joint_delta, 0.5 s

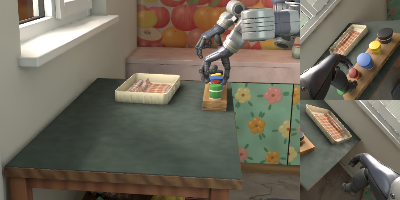R joints 94 62 -75 124 68 -80 7, 389 -310 887, 0 1 -100, 97 24 0, 64, tips 15 7 124, 24 86 125, 6 86 125, -10 40 66, -21 39 59. L joints 52 92 -99 136 50 -69 73, 360 108 869, 0 0 -100, -94 34 0, 48, tips 15 -15 124, 24 -78 125, 6 -78 125, -10 -40 66, -21 -39 59. Torso joints 480. Base. Camera 368 1914 1278, 12 -96 -26, -99 -13 0

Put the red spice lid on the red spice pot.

R501498497500498501499501t500500500i500501500m500500500r500500500l500500500 L508553593504611484477501t500500500i500500500m500500500r500500500l500501500 T501 B500500500
